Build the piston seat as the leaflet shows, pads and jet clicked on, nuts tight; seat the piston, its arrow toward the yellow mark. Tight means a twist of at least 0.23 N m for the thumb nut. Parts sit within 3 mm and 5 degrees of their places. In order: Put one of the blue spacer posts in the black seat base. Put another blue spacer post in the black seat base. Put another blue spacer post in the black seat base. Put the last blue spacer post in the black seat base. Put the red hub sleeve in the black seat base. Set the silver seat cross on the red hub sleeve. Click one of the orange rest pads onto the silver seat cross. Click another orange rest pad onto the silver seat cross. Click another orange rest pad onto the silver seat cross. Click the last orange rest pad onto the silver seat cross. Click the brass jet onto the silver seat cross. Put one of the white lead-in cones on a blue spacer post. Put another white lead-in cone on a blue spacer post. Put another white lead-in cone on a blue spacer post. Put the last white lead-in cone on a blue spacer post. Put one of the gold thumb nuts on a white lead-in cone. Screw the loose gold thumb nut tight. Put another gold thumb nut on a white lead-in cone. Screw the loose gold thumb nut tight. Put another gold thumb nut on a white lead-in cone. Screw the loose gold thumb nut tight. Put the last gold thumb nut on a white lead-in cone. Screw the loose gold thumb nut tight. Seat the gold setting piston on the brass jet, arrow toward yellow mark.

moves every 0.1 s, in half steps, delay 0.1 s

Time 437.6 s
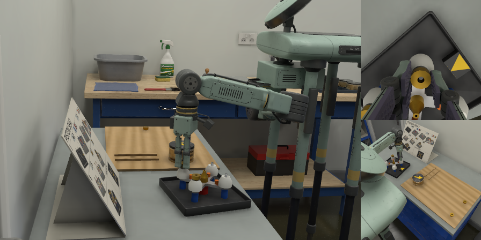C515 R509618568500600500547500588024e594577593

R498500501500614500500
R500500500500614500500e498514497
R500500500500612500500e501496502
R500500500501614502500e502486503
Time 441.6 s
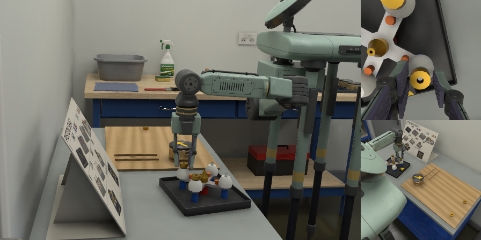C515 R509619568500600500402500481031e594566596

R500500500500388500500e502502499
R500500500500388500500e502510496
R500502500500390500500
R500500500500390500500
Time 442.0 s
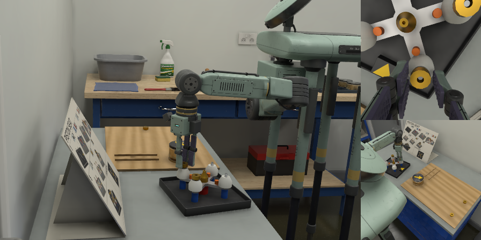C515 R509619568500600500454500411031e594566596

R500498500500416500500e499480508
R502498499500446500487
R502500499500488500500
R500500500500526500500
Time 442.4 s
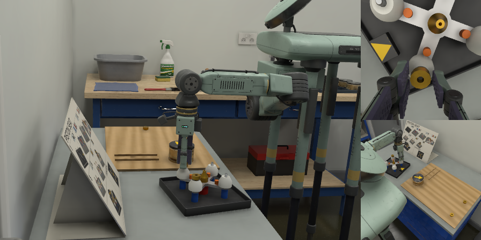C515 R509619567500600500494500400027e594563597

R498500501500566500500
R498502501500596500500e500520493
R498502501500612500500
R498502501500612500500e501524492
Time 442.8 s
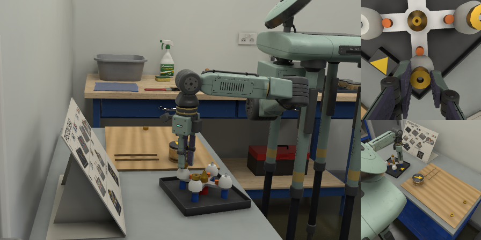C515 R509619567500600500438500422024e594567596

R500502500500610500500
R500500500501612502500e500520493
R500500500501612502500
R500502500500610500500e501520494
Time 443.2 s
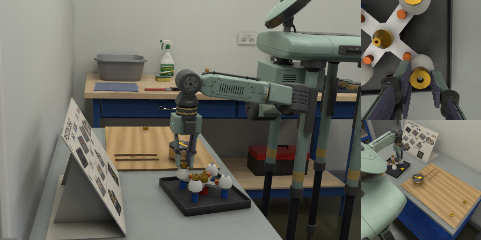C515 R509619568500600500401500489024e594572594

R500502500500612500500
R500502500500612500500e499516496
R500502500500612500500
R500502500500612500500e498512497
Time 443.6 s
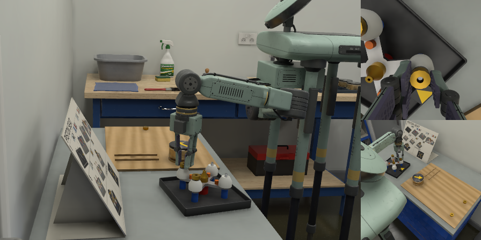C515 R509619568500600500422500563024e594576593

R500502500500612500500
R500502500500612500500e502508499
R500502500501612502500e501492502
R500502500501612502500e504492502
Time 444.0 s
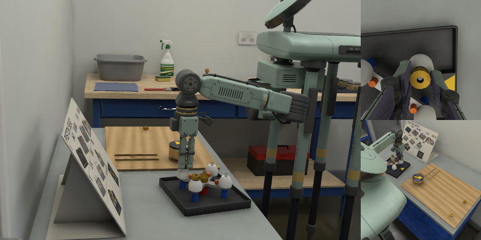C515 R509619568500600500482500598024e594578593

R500502500500610500500
R500502500500612500500e498512497
R500502500500614500500e501496502
R499502498500614500500e502488503
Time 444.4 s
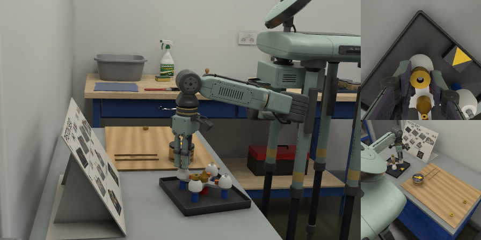C515 R510619568500600500564500577024e594577593

R499502498501614502500e500498500
R499502498501612502500
R498502501500612500500e498514497
R498502501500614500500e502490503
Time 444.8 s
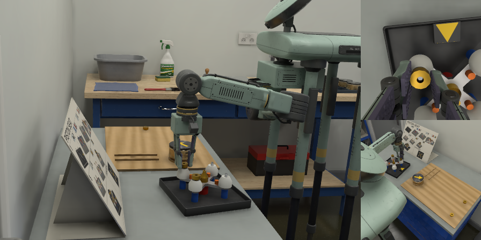C515 R510619568500600500600500507024e594578593

R498502501500612500500e502486503
R498502501501612502500e500500500
R498502501501612502500
R498502501501608502500e496518495
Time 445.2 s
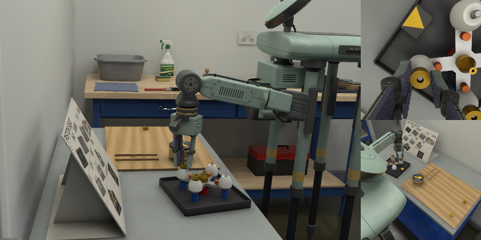C515 R510619567500600500576500435024e594578593

R498500501500588500500
R498500501500558500500
R498500501500528500500
hold
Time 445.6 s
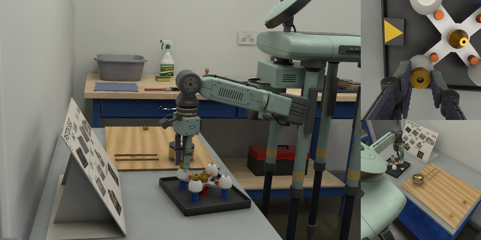C515 R509619567500600500539500408024e593580592

hold
R498500501500484500514e501494502
R498500501500462500507
R500500500500430500500e502488503
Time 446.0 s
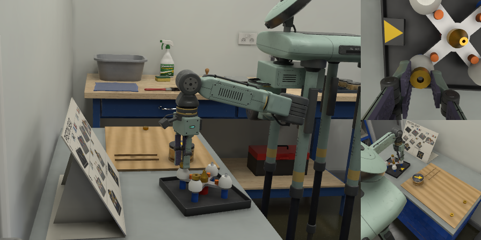C515 R509619568500600500549500413029e593579592

R502500499500404500500
R502500499500390500500e505486504
R501500502500388500500e502484503
R501500502500386500500e504478505
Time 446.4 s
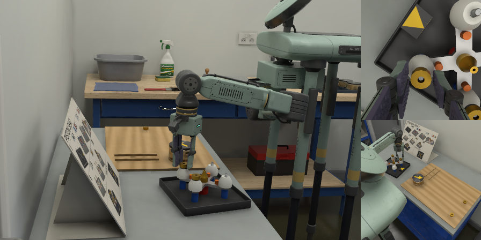C515 R509619568500600500594500467031e594576593

R500500500500388500500
R500500500500390500500e502480506
R500500500500388500500
R500500500500388500500e503478508
